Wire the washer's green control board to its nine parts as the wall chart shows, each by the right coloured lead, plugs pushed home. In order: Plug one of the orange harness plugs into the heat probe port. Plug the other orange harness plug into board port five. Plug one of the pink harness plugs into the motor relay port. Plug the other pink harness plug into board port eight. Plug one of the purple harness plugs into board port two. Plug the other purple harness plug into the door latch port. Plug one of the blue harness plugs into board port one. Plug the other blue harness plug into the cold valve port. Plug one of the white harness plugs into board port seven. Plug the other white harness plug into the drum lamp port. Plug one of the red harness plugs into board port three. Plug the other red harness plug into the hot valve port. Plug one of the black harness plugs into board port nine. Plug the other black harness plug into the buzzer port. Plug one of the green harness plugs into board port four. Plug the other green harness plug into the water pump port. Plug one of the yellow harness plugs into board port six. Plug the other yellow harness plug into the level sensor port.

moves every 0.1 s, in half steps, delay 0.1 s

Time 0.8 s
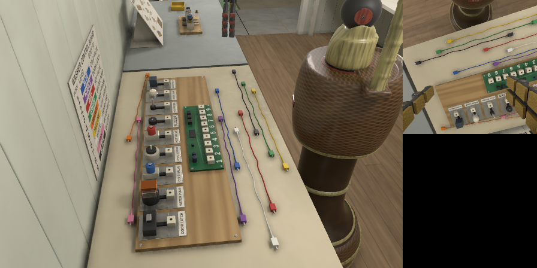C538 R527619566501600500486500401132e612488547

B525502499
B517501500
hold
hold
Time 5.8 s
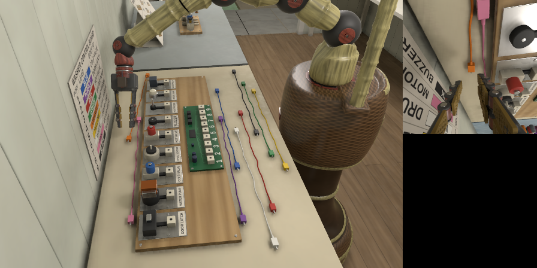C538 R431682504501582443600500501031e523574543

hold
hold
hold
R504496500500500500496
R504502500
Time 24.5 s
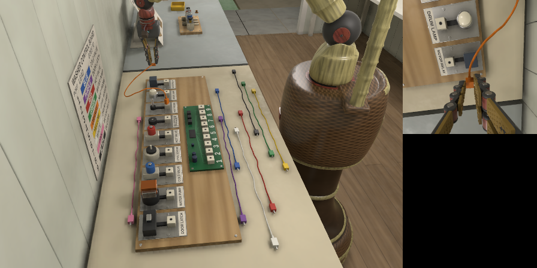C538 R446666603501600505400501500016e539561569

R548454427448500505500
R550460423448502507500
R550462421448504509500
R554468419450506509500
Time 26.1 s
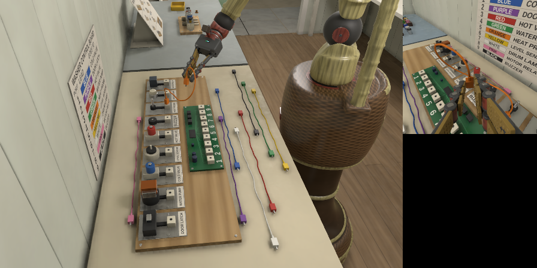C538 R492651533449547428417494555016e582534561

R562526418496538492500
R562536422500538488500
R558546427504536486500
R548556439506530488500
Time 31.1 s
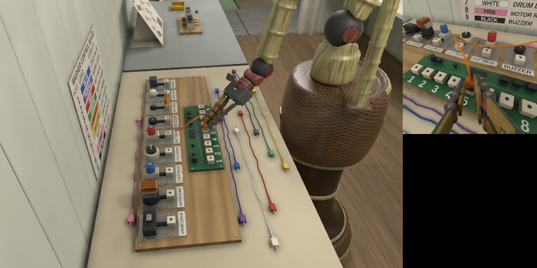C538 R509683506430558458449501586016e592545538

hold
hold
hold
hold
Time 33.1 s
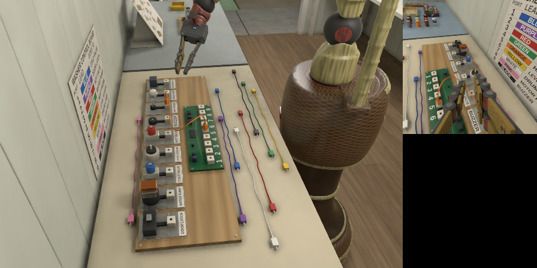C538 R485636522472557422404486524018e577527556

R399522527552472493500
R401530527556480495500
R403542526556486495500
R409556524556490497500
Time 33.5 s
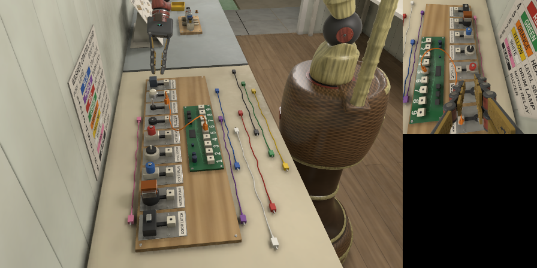C538 R462640528493582443401488494018e557534552

R421574522556494499500
R432588518552496501500
R448600515544498501500
R462608513534500503500
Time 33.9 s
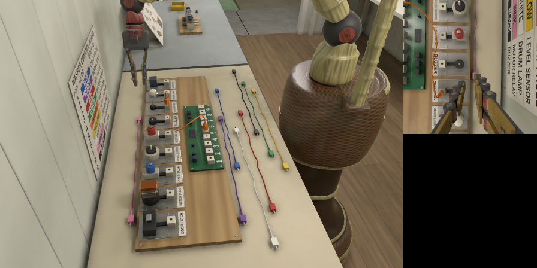C538 R443653534500598480401496484018e540549544

R478606509526502505500
R488596506518500504500
R498578502510500502500
R502562502506500502500
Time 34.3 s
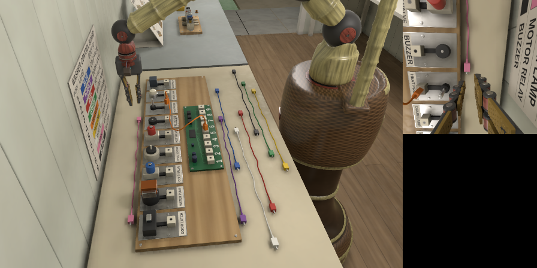C538 R434678536499600504402500483018e530564538

R504542500
R506526500
R504510502
hold
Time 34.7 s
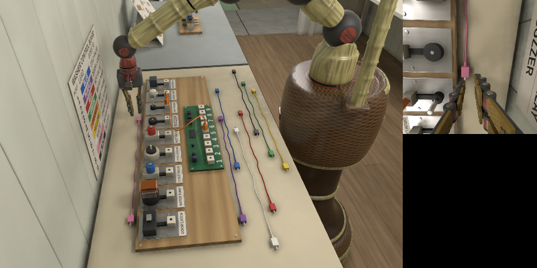C538 R433689536499600507402500483018e528570537

hold
hold
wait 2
R506498502500506500500
R510500504500510500500
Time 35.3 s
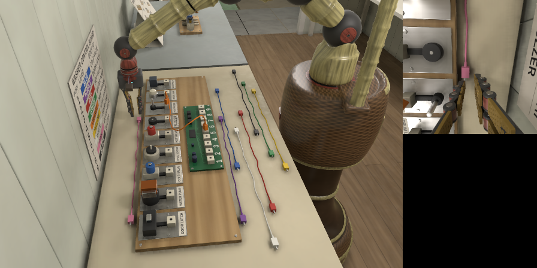C538 R434690536499600507402500483018e528571537

R508504504500508500500
R506506502
R504508502500502500500
R504508502500502500500
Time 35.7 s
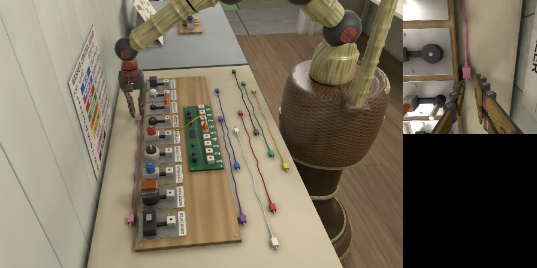C538 R435691537499600507401500488018e528571537

R504508502
R504508500
R502506500
hold
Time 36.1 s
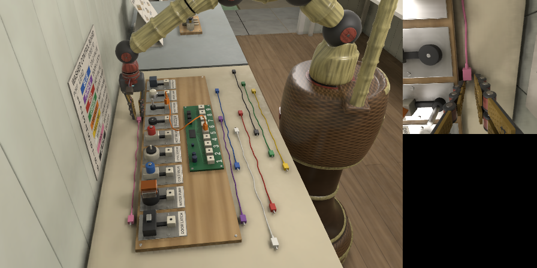C538 R435693537499600507401500489018e528573537

hold
hold
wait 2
R504494502
hold
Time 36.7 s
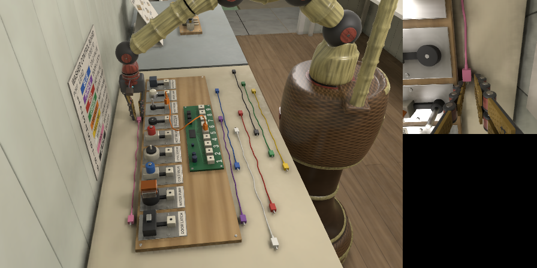C538 R435694536499600507401500489018e527573537

hold
hold
R498498500
R492498500
R488498500
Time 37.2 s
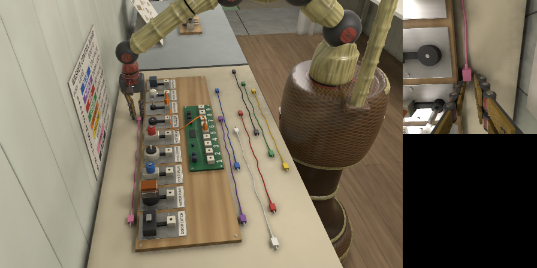C538 R435694536499600507401500489018e527573537

R490496502
R496498502
R498494502
hold
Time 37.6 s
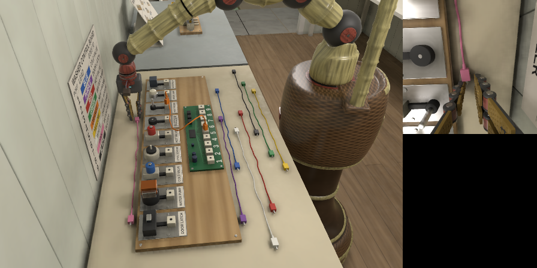C538 R432695536499600507401500489018e526576537

hold
hold
R502492500500500500509
R504484500504498500500
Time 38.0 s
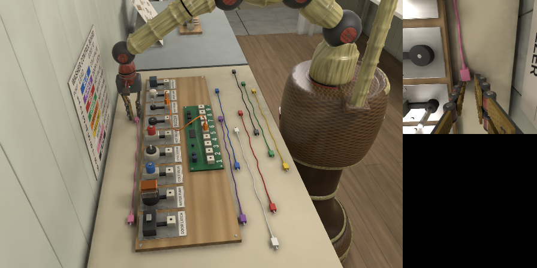C538 R432694536499600507401500489018e526576537

R506474496514496500500
R508468490526494501500
R511468480536492503500
R513476476542492505500
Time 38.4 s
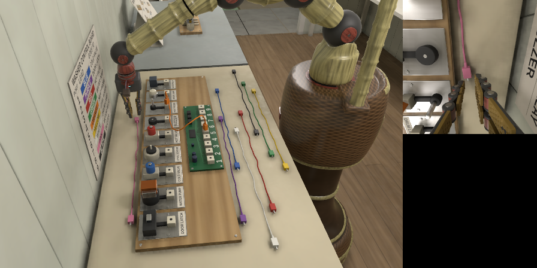C538 R432689535498598520401501486023e527573533

R513482476542490507500
R511488480538490509500
R508490484530492509500
R506492488524494509500
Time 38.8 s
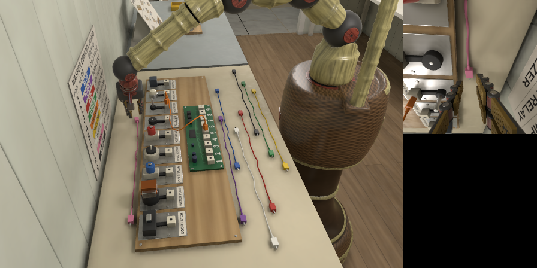C538 R434687530491588546402501479027e530573521

R506494492518494506500
R506496494510496504500
hold
R504496502502500500500
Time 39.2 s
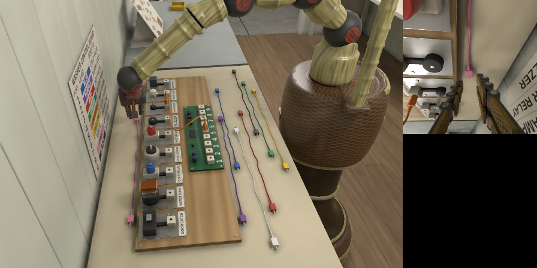C538 R435686528486583555403499476027e532574515

hold
hold
R502500502
R502506502
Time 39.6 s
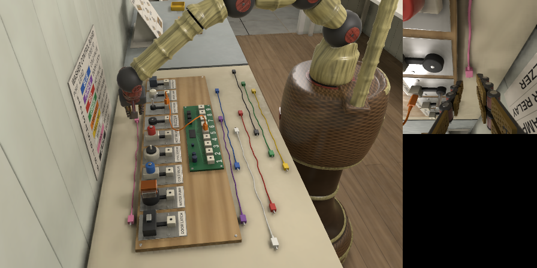C538 R435686528486582555403500476027e532574515

R504516502
R504520502500502500500
R502520502
R502516502
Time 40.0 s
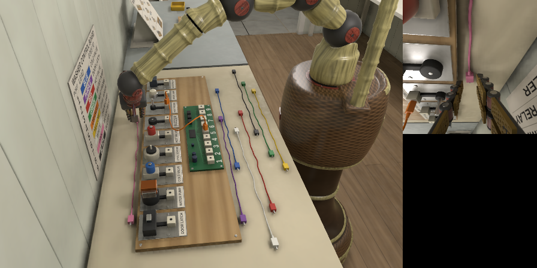C538 R435690528487582555403500477027e531577515

R504512502
R504504502
R504498502500500500500
hold
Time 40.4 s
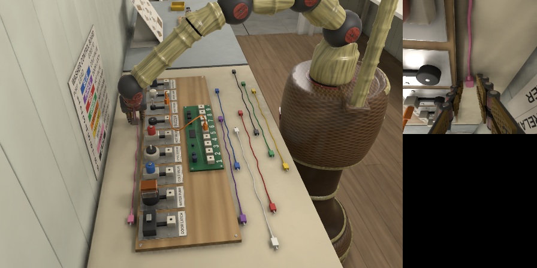C538 R435693528487582556403500477027e530579514

R502498502
hold
R502498502500500500473
hold
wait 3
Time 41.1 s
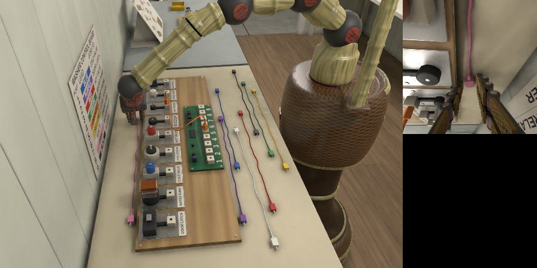C538 R435693528487582556403500477027e530580514

R504498502
hold
hold
hold
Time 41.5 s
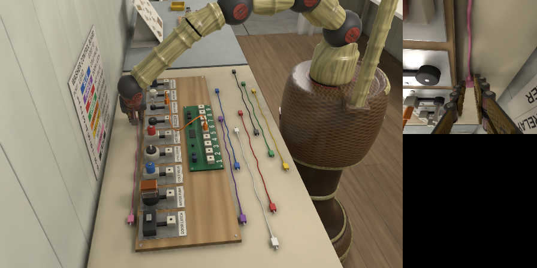C538 R435693528487582556403500477016e530580514

hold
R504484504
R502466508496502498500
R495442520486506496500
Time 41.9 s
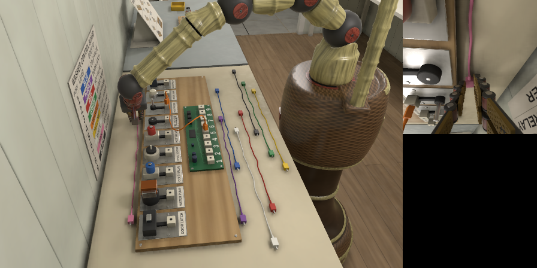C538 R435692528487582556403500477016e530579514

R491428534476510493500
R485424550466514491500
R482428560458518489500
R482436564452520491500
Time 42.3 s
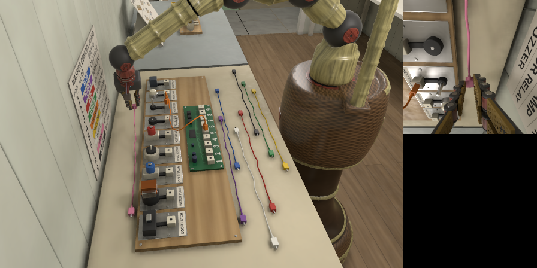C538 R432678536496592540401502485016e530570523

R482444564450518495500
R484448566450518499500
R486452566450520501500
R486456566450522505500
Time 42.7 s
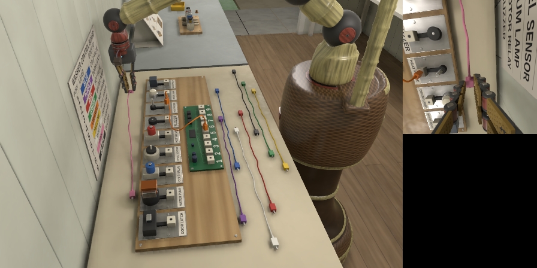C538 R429667549503600505400503498016e528566542

R486460566450522509500
R490464568452524513500
R492466568454526515500
R494470566456530519500
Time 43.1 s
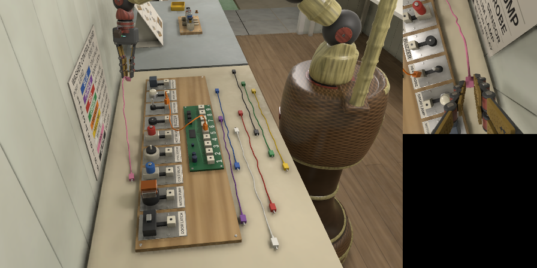C538 R426661561496597475401499512016e529565560

R496472566457532521500
R502474566459534521500
R504478564463538521500
R510482562467542521500
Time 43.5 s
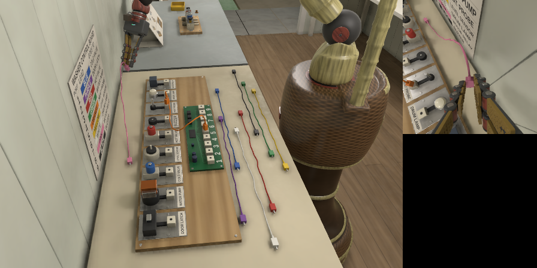C538 R425655577471581448408493539016e536563576

R516484560471546521500
R525488559477548519500
R535492553482550516500
R547496545484550512500
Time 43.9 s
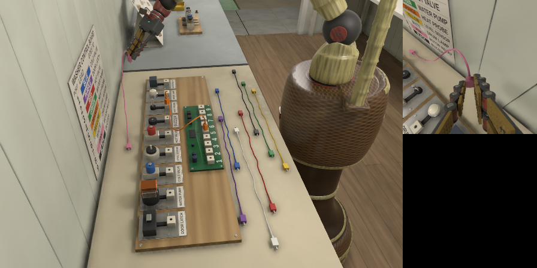C538 R428652590443564448428491569016e547556583

R559500540486550508500
R575508532490550504500
R587518524492548500500
R596532512494542498500
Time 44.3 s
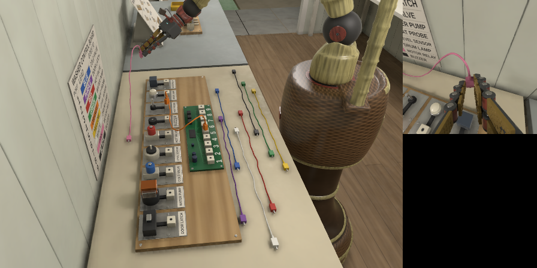C538 R442654598423556468459496591016e561547581

R596546504496536496500
R582562500498526496500
R562568496498518496500
R538566495498510496500
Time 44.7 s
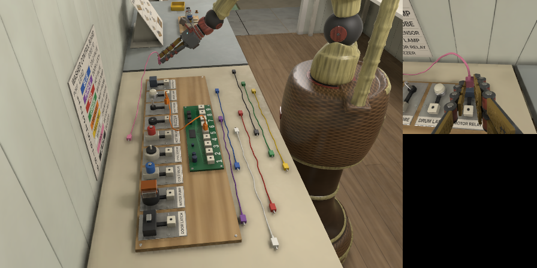C538 R460665600419556485481499598016e573544576

R520556497500506498500
R510540498
R506526496
hold
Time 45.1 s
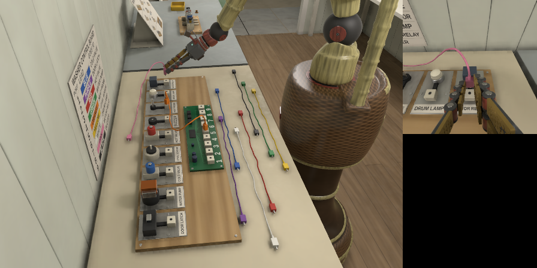C538 R464677599419557488485500599016e572551576

R502498498500500500500
hold
hold
hold
hold
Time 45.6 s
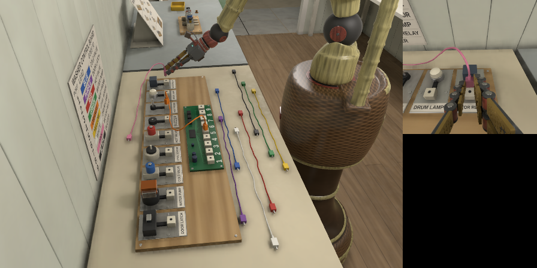C538 R464677599419558488486500599016e571552576

R500498498
R500498496
hold
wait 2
R502498498
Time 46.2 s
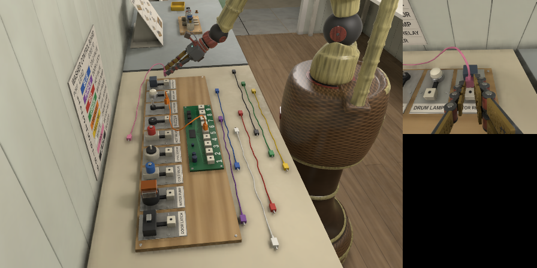C538 R464678599419558488486500599016e571552576

R504502498
R506506498498500500500
R504508500
R504510500
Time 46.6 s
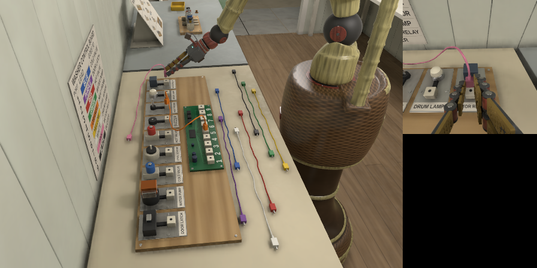C538 R464679599419557488486501599016e571552577

R504510498
R502508498
R502506498
R502508498
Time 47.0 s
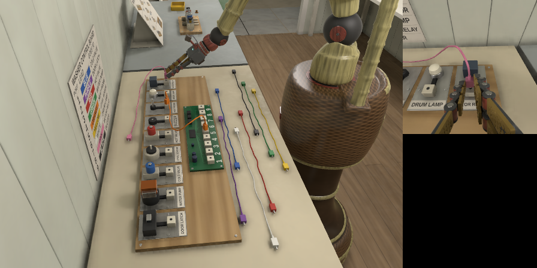C538 R464682599419558488485501599016e570554577

R502506498
R504508496
R504510496
R504514496
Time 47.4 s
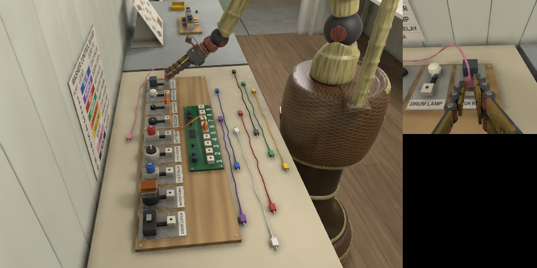C538 R464683599419557488486500599016e570556578

R504516496
R504518496
R504520494
hold
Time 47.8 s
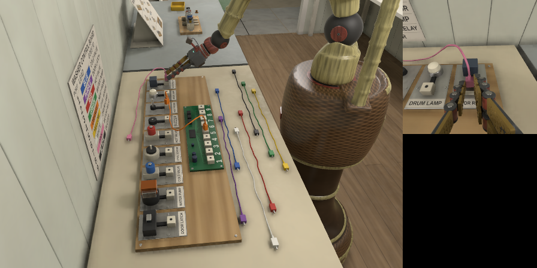C538 R465684599418556488486500599016e569557578

hold
R504506496
R504502496
R504498496e500500498
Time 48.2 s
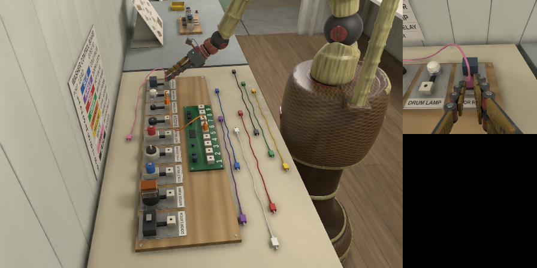C538 R464684599418556488486500599016e569558578

R504496496e500502498
Re498502500
hold
hold
R504496496500500498511
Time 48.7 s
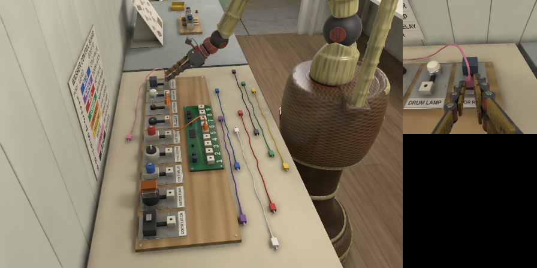C538 R464684599419557488486500599016e570557578

hold
hold
R504496498500498500500
R502496498
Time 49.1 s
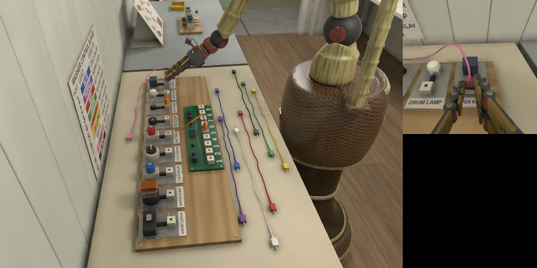C538 R465684599419558488486501599020e570557577

hold
hold
hold
hold
R514486500
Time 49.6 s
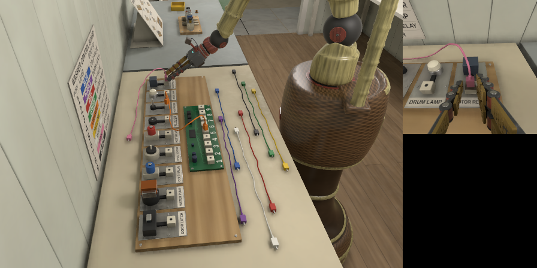C538 R465684599419558488485501599027e570557578

R526470501502498502500
R536440501506492502500
R540416499512484504500
R532394491522474509500
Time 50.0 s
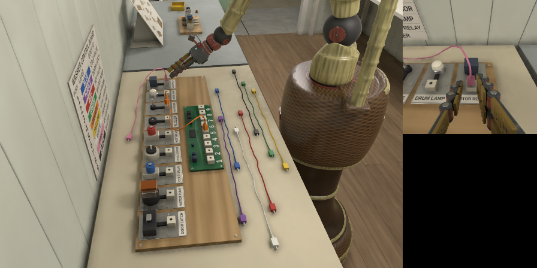C538 R469679599419557487483499599027e574552577

R521388477530464513500
R505390466538454515500
R495402456544446517500
R487418448545442521500
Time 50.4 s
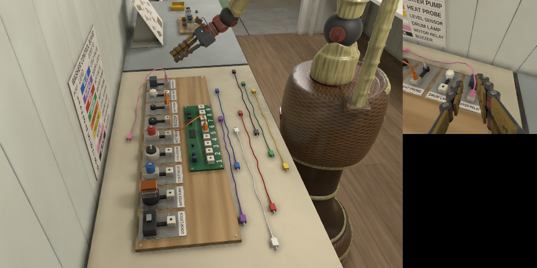C538 R474656595418554479461476589027e585539572

R481432444547440523500
R478444439547440525500
R476454433547440527500
R474464431547440529500
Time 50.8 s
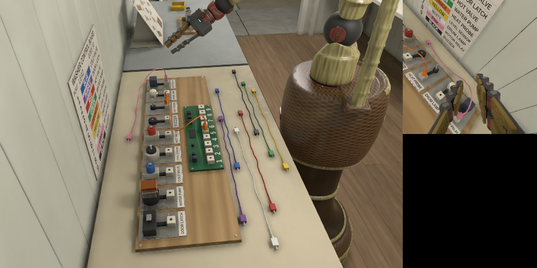C538 R470642584422551463438442552027e588535568

R472470431547438529500
R470478429547440531500
R468484429545440533500
R470488429545440533500
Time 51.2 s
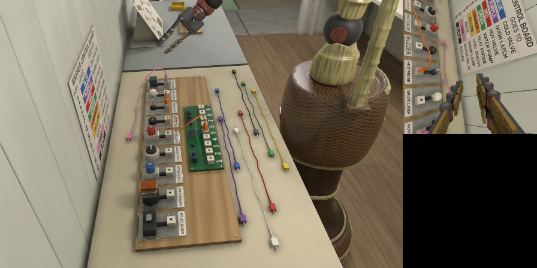C538 R465636571430551450439421506027e584537565

R470490429543440533500
R470494427541440533500
R468498427541440533500
R466502429539440535500
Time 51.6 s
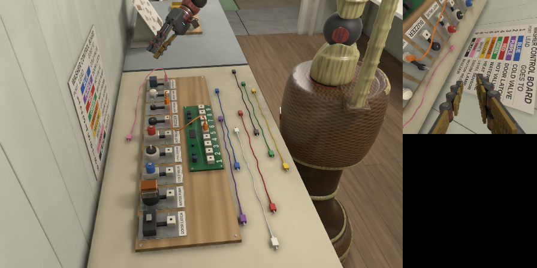C538 R457635554444554437474417452027e577541563

R468506429537438535500
R468512429535438535500
R468514429533438535500
R468520429533438535500
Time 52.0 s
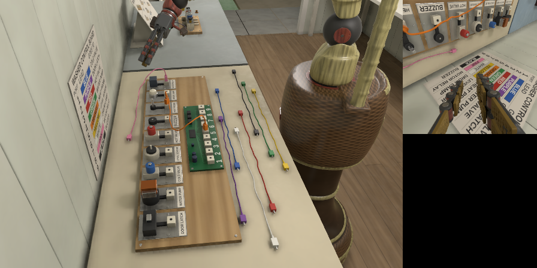C538 R449637538460561431522434428027e566547560

R468526429531438535500
R468532429529438535500
R470542433527436533500
R472554435525436533500
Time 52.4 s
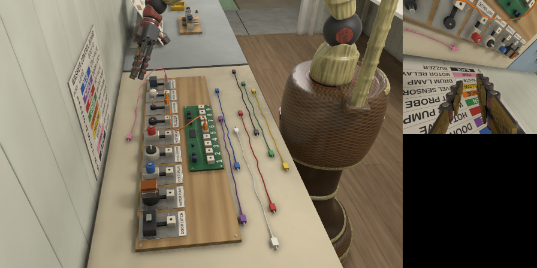C538 R441643523477569432568462438027e554555554

R471568441523440531500
R475584447519444527500
R479594455517450522500
R487600470514462518500
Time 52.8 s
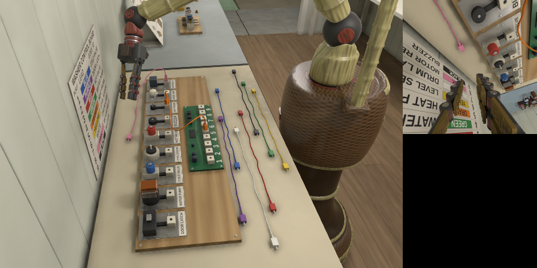C538 R435658510492578438595488473027e540570547

R492594482508472514500
R500580492504484508500
R502562498504492506500
R502540500
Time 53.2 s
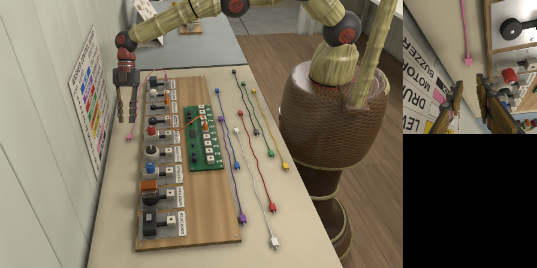C538 R432679504499582442600498495027e532585544

R504524502500500502500
R504510502
hold
R502496502
